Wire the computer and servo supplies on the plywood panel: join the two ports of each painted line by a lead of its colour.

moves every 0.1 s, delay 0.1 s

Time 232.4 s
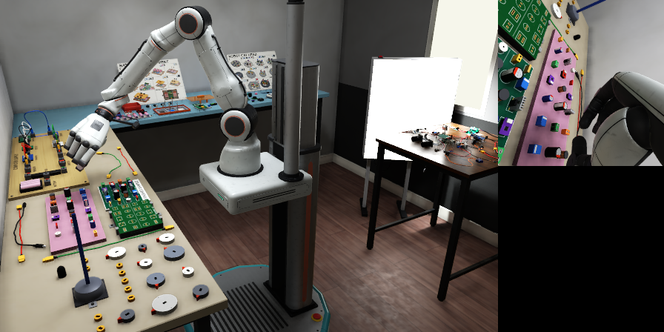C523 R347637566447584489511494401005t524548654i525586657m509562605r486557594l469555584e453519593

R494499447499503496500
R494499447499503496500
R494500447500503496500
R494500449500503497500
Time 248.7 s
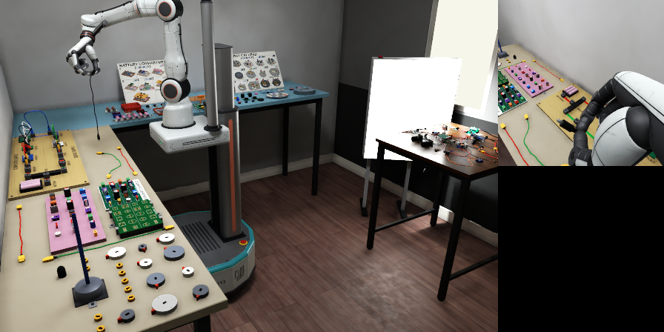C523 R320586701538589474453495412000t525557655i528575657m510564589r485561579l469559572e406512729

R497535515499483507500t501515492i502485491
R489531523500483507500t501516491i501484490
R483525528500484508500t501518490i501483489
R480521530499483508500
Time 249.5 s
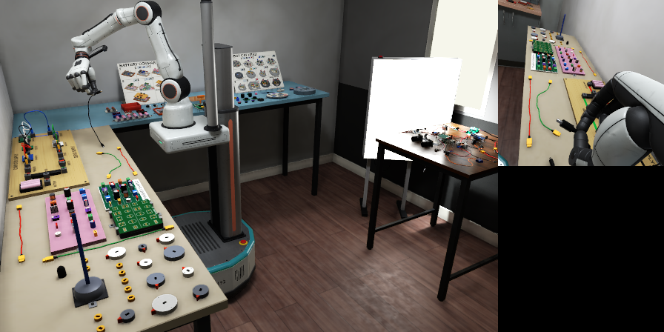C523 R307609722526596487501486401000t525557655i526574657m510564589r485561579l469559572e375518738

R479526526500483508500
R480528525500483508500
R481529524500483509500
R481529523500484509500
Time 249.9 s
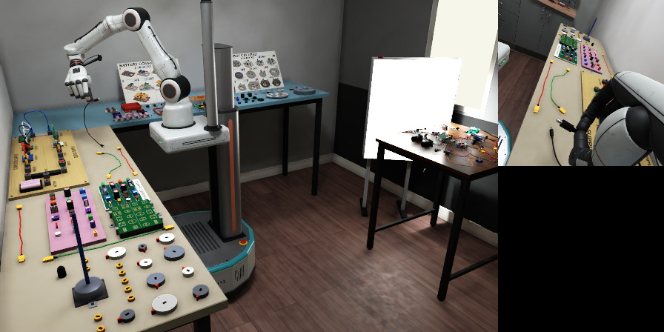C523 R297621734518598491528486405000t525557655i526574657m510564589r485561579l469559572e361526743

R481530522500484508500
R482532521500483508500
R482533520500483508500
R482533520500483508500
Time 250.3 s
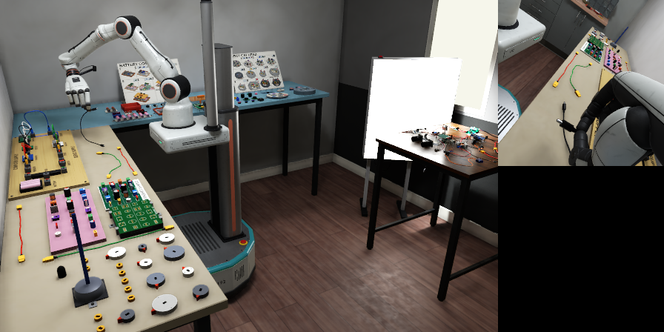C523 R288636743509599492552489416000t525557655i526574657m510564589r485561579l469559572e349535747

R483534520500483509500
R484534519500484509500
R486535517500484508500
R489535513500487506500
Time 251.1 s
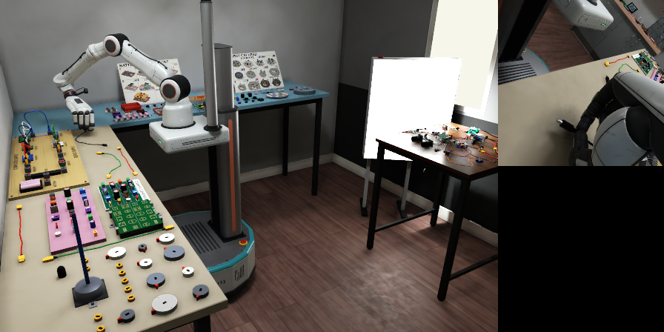C523 R276666755496599489581496441000t525557655i526574657m510564589r485561579l469559572e335553751

Rt500497498i500504498m499498509r500497509l501498505
Rt500488501i499514500m500496512r500498509l502496508
Rt500486501i498515500m500499511r500498506l501497509
Rm500500507r500500503
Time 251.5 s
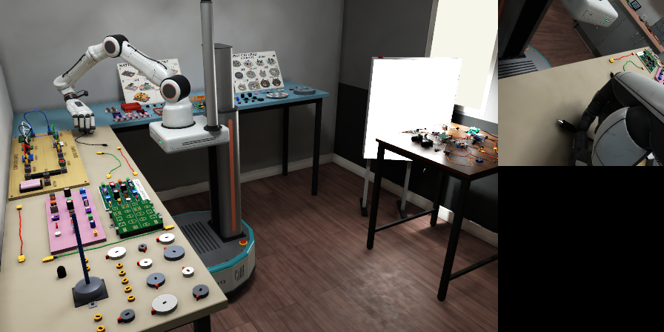C523 R276667755496599490581497441005t525548655i525586656m509561601r486558589l470555581e335553751

Rt500496500i499504500r500500503
Rm500500502r500500503l500500502
Ri500499500r500500503
Rr500499502
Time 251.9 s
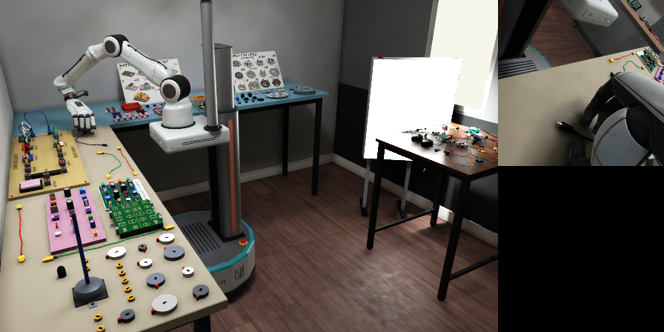C523 R276667755496599490581497441011t525543655i525590656m509562605r486558592l469555584e335553751

R501499500501499499500r500499502
R502498501505499496500
R502498502511498493500
R502499502514497491500
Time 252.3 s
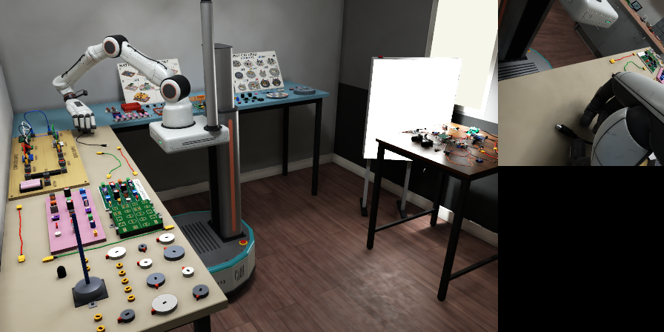C523 R276666756502600498582498442011t525543655i525590657m509561605r486557594l469555585e333554749

R503499502514498491500
R503499502513498491500
R503499503513497491500
R503500503513497491500
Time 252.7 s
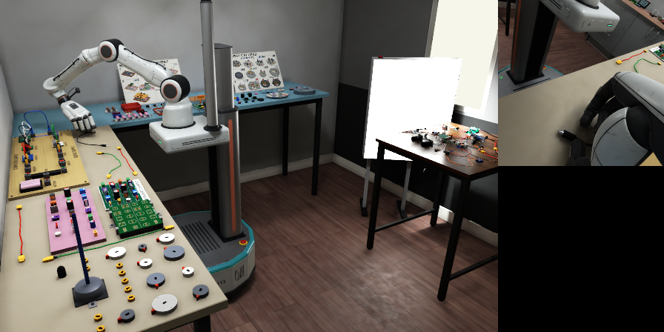C523 R278666758513598516583498445011t525543655i525590657m509561605r486557594l469555585e329560744

R503500502514498491500
R503500502514498491500
R503500502513497492500
R502500502508498495500
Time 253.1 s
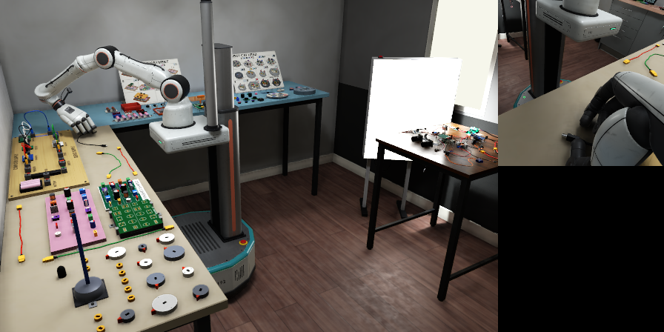C523 R279666760525590536585497447011t525543655i525590657m509561605r486557594l469555585e324568739

hold
hold
hold
hold
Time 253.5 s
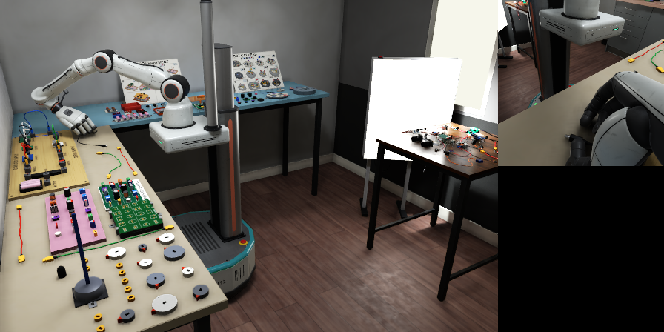C523 R280666761527587540585497448011t525543655i525590657m509561605r486557594l469555585e324569739

hold
R502499499
R503499498
hold
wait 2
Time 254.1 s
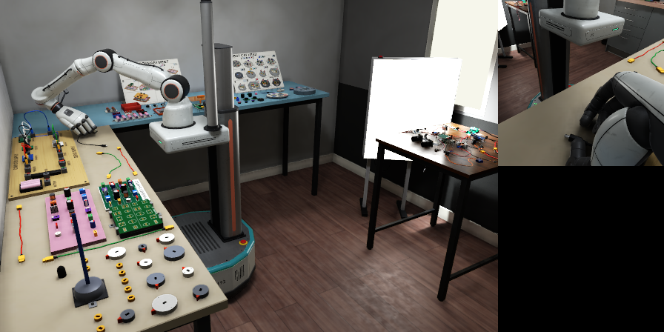C523 R280666761527587540585498448011t525543655i525590657m509561605r486557594l469555585e324568738

R499502502500502500500t500503500i501497500
R496503504499504501500t500503499i500497499r500500499
R497502504t500502500i500498500r501500500
R500501502500501500500t499503500i500495500r500500501
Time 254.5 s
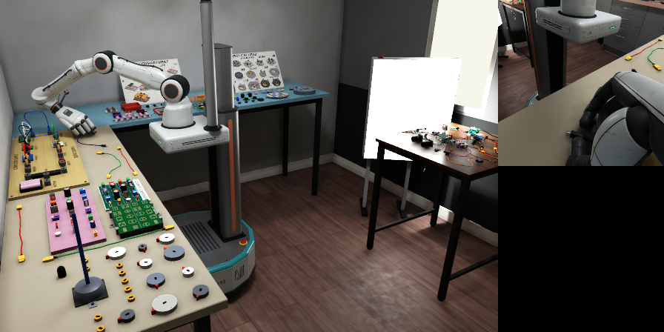C523 R279667762528588538583498445006t525547654i525587656m509562605r486557593l469555585e324570740

Rr500500501
Ri501495500
Rt500503501i501495500
Ri501495500
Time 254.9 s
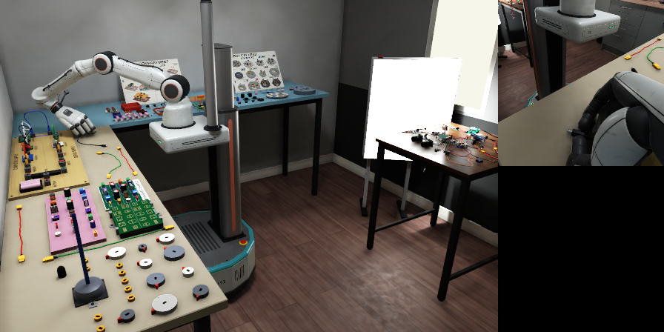C523 R278667762528588539583498445001t525549654i526582657m509562605r486557594l469555585e323571740

Rt499503501i500495500
Rt499503500i500495500
Rt499500499i500499499
Rt500503498i501497497m500500498r500500498l501501498
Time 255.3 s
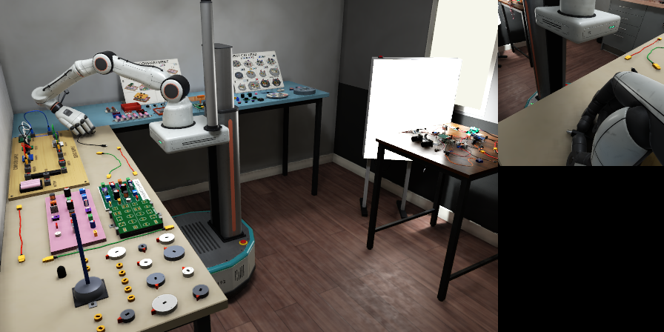C523 R278667762528588539583498445000t525551655i526578657m509561605r486557594l469555585e323571740

Rm500500497r500500496l501501497
R502500499t500504499i501496499m500500497
R502497499i500497500m500500498r500501497l500500498
R501493499m500500498
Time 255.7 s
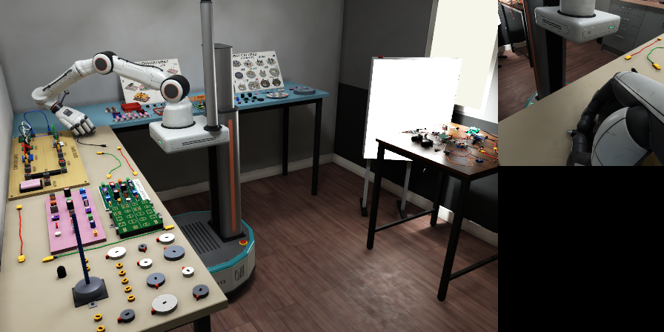C523 R279666762528588539583498445000t525551654i526577657m509562601r486558590l470556581e323570740

R501488499t500504499i500496499
R501486499t500505499i501495498m500500498r500500498l501501498
R501490500t500506498i501494497m500500496r500501496l501501497
Rt501507497i501494497m500500496l501501497
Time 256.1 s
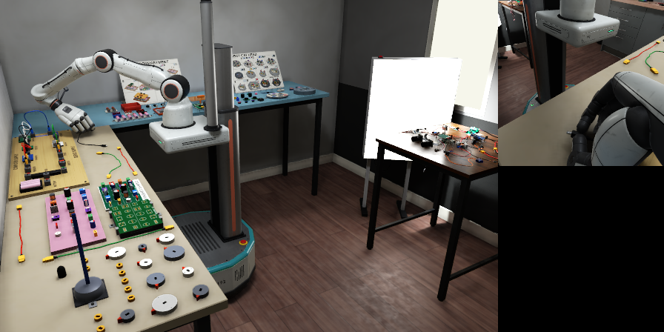C523 R279662762528588539583498445000t524551655i526577657m509562599r486558588l470557579e324568740

Rt501508496i501493496m500500496r500501496l500501497
Ri501492496m500500496r499501496l500501497
R501497500
R502487500499501502500t502509496i502492496m500501496r499501497l500501497
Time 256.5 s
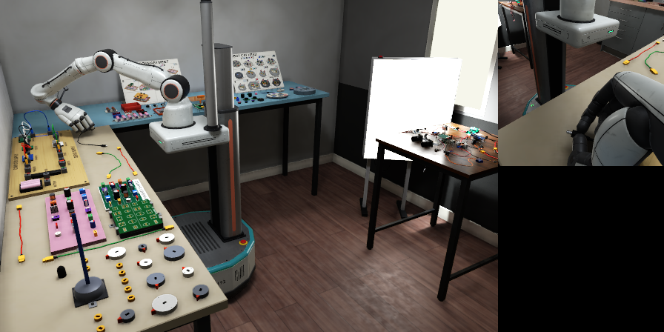C523 R279662762528588539583497445000t524552655i526577657m510562594r486559583l469558575e324568740

R502477500496501504500
R500470499493503507500t502510495i502491495m500501497r500501497l500501498
R498471498490505510500t501511495i501490494m500501498r500502498
R495475497488505512500t501512495r500501499
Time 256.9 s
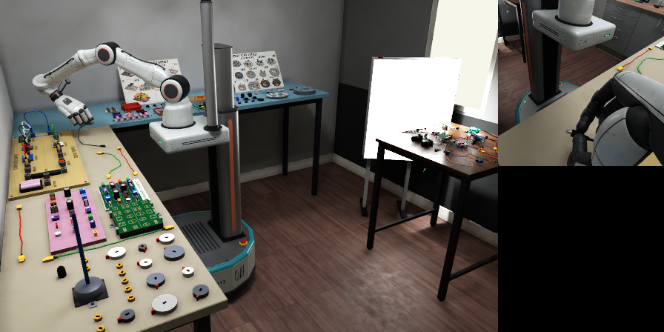C523 R277650761518595527581501441000t524552655i526577657m510563590r486561580l469559573e330557742

R493482494488505512500t502512494i502489494m500500501
R492487492488505512500t502511495i502490495m499500500
R491490491487505513500t502509496i502492496
R491491492487506513500t502510495i502491495m500501499r500501499
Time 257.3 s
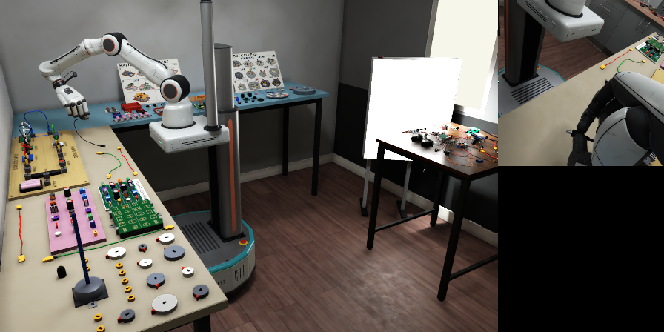C523 R273646757504599510576503436000t524552655i526577657m509564590r486561580l469559573e337548746

R491492492488506513500t502512494i502490494
R490493492488505513500t502513494i502488493
R490494490488505513500t502515493i502486492
R490495490488505513500t502516492i502485491
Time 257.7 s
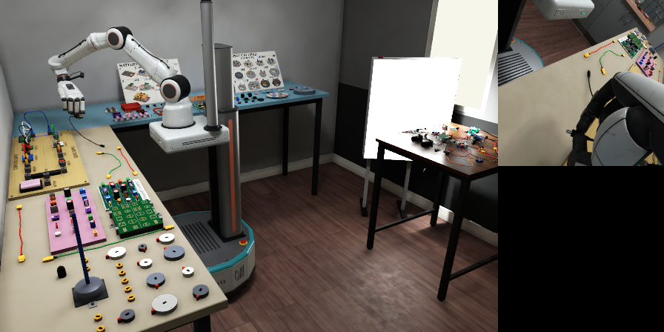C523 R267643752485599492570505429000t524552655i526577657m509564589r486561579l469559573e342542749

R490496490488505513500t503517491
R490497491488505513500i503484490
R489497490488505513500t503518491
R490497490488505513500t502516491
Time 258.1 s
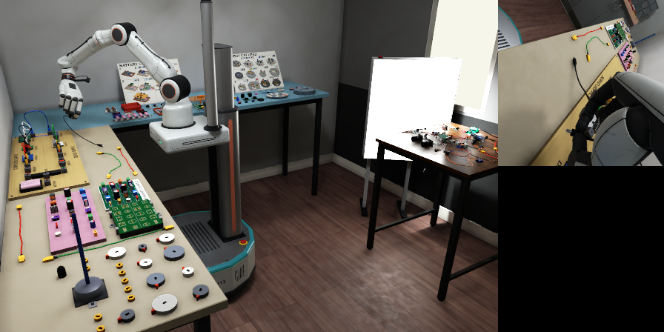C523 R260641746463590475563504422000t525553655i531576657m509564589r486561579l469559573e347539751

R490498489488506514500t503515492i499486491
R490499489488506514500t503516491i498485490
R489499489488505513500t504518490i497484489
R489500489489505513500t504517491i495486491l500500499
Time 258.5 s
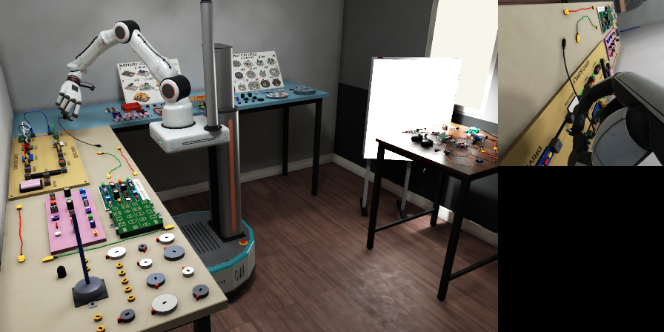C523 R254640741447577465556501417000t524553655i531576657m509564589r486561579l469559573e350537754

R489501488489506514500i499484490
R488503487489506514500t505518490
R487507487489506514500l501500500
R489516488490505512500
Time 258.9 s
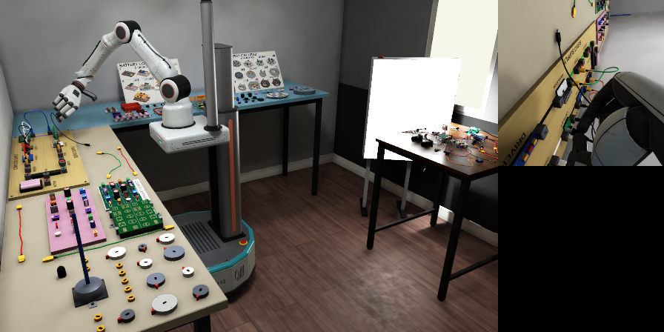C523 R247642735428556459548497412000t526553655i526576657m509564589r486561579l468559572e349538755

R493522492492504510500
R497521496495503506500
R501517498498501503500
R503509499t503517491i503486491
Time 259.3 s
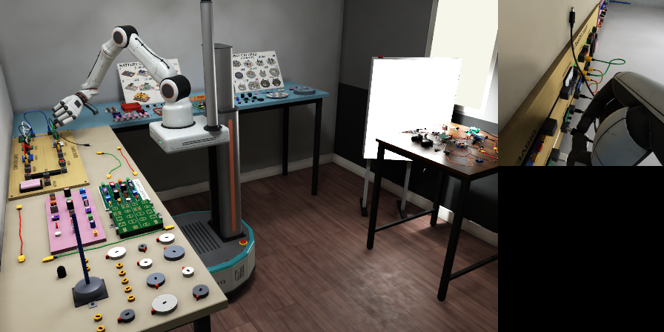C523 R245650733423548458545495411000t526553655i526576657m509564589r486561579l469559572e344544758

R502503499t502512494i502490494m500500499r499501499
R501499499500500500500t502509495i501493496
R501499499r500500499
hold
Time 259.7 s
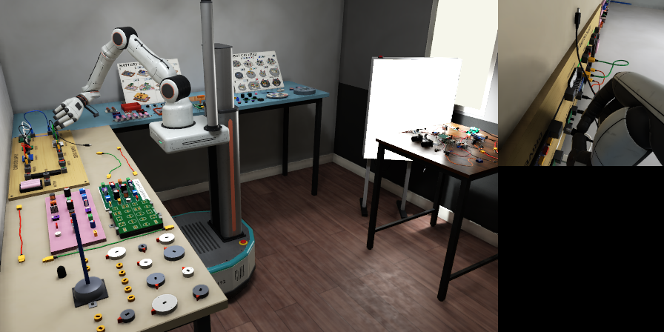C523 R245650733423548458545495411000t526553655i526576657m509564588r485562579l468559572e344544758

hold
R501500499501500503500
R501501499501499506500
R501501498502498508500
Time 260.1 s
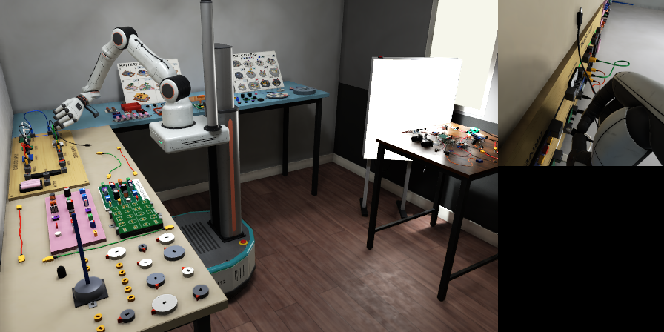C523 R245651733421545458546498411000t526552655i526576657m509564588r486562579l469559572e344545758

R500501499502497508500m500500501r499500500
R500501498502497508500
R500502498502498508500
R500502499502499505500
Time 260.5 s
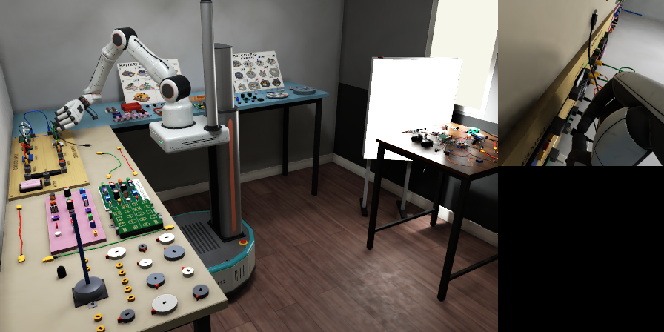C523 R244651732417535456549507413000t526552655i526577657m509564589r485561579l468559572e343546759

R501502499501499502500
R501504499
R501506500
R501505500
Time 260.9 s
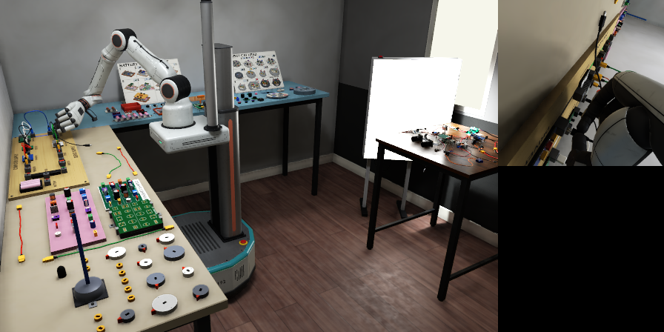C523 R244653732417535455550508414000t526553655i526577657m509564589r485561579l468559572e342547759

hold
Rt502511495i502490495
Rt502513494i502489494
Rt502515492i503486492
R501501499501500498500t502517491i503484491
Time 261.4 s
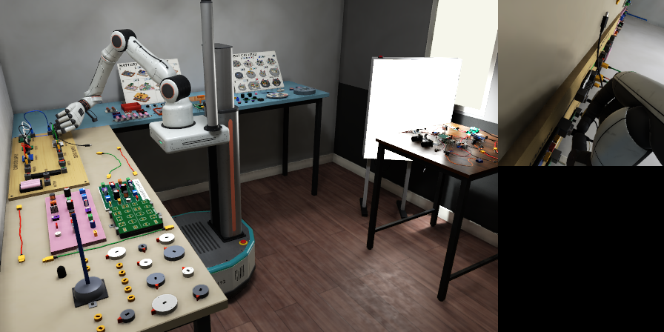C523 R244654732417535455550508414000t526553655i526577657m509564589r485561579l468559572e342547759

R501501500502501496500t503518490i504483490
R501501500503501495500i502483489
R501500500503501494500
R501500500503500494500
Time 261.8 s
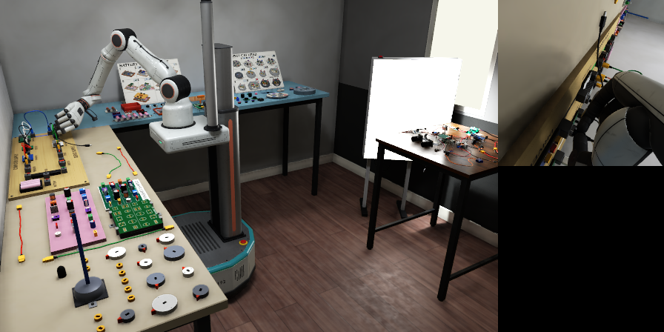C523 R244654732420542458549508413000t524553655i526577657m509564589r485561579l468559572e343546758

R501500500503500494500
R501501500503500496500
hold
R502501500500501499500
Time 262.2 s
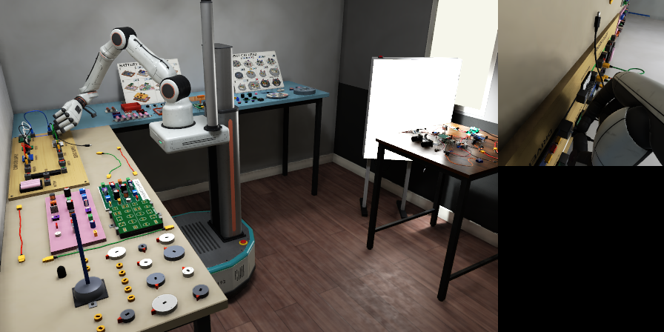C523 R244655732422548459550508414000t524553655i526577657m509564589r485561579l468559572e343544757

hold
hold
R503501501
R504502502
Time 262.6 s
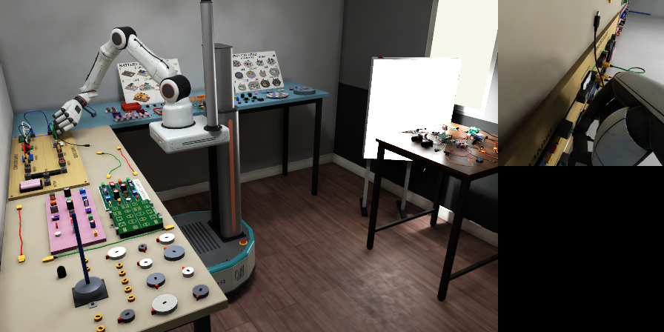C523 R244655732422548460549508413000t524553655i526577657m509564589r485561579l468559572e344544756

R504504502
R503505502
R502506502
R502505502
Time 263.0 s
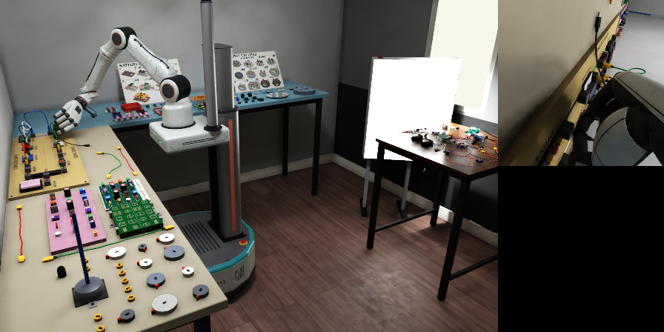C523 R244656733422548460549508413000t524553655i526577657m509564589r485561579l468559572e343545757

R502505502
hold
hold
hold
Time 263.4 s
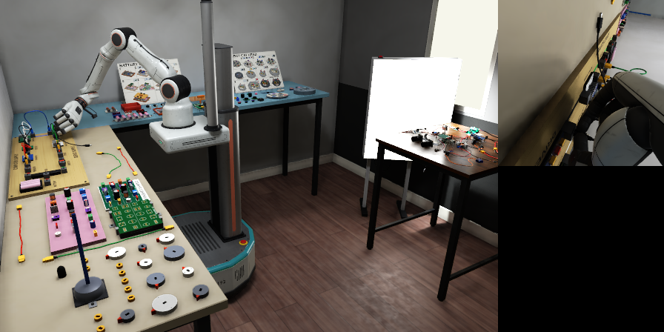C523 R244656733422548460549508413000t524553654i526577658m509564589r485561579l468559572e343545757

R502505502
R503506502
R503506503
Rt504517491
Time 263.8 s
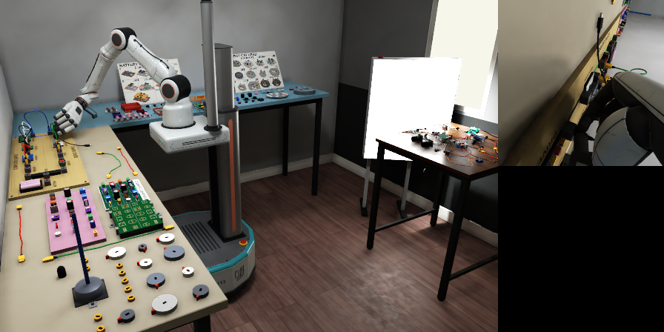C523 R244656733422548460549508413000t523554654i526578658m509564589r485561579l468559572e343545757

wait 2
R502502501t502508496i502490495
R501499499500500500500t500499500i500499500l500500501
R500496498501500499500i500501500l500500501
R499493498502500497500t500498500i500502500l501500500
R498491498503501495500t500498500i500503500l501500500
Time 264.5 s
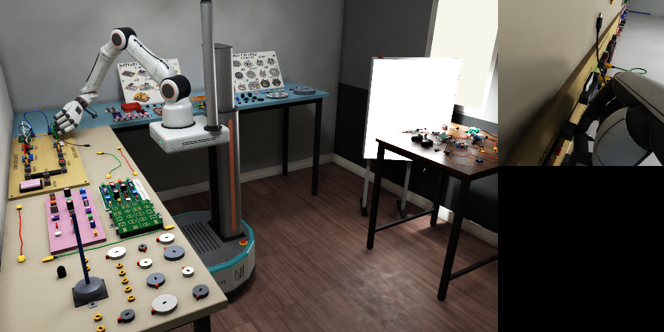C523 R244656733423550461549508413000t523552655i526579658m509564589r485561579l468559572e344544756

R498492497503501495500t502503499i501496498m499498516r501496515l502496512
R499494498503500495500t502508497i502490495m499498512r501496511l502497510
R500495498503500495500t502510496i502489495m500499504r500499503l501499503
R500496498r500500496l501501496
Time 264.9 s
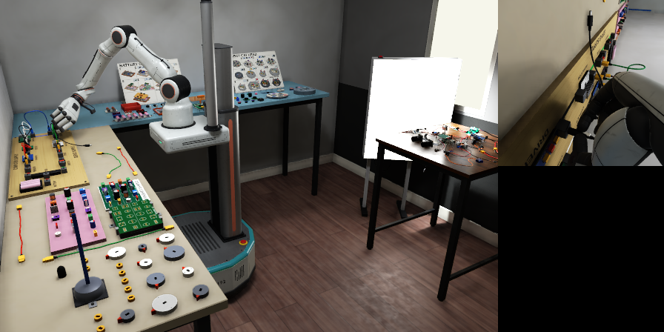C523 R244653732427558464549508413000t524553654i527577657m509562600r486558589l470556581e345542754

R500498499m500500496r500501496
R500499501t501509496m500500496r500501496l501501497
R501500502t501510496i501491495m500500496l500501497
R501501502m500501497r500501497l500501498
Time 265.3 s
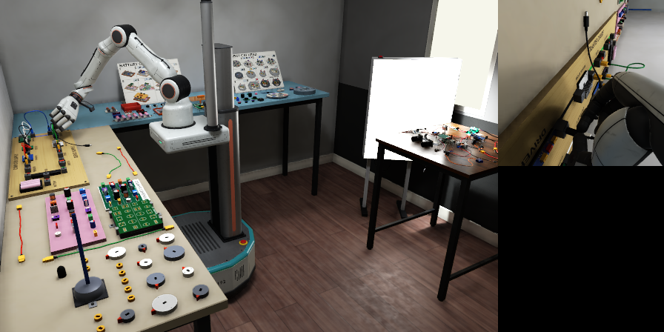C523 R244653732427559464549508413000t525553655i526577657m509562594r486559583l470558576e345542754

R501503501t501511495i502490494
R501504501t501512495i502489494r500501500
Rt502512494
R501505500t502512494i502487493
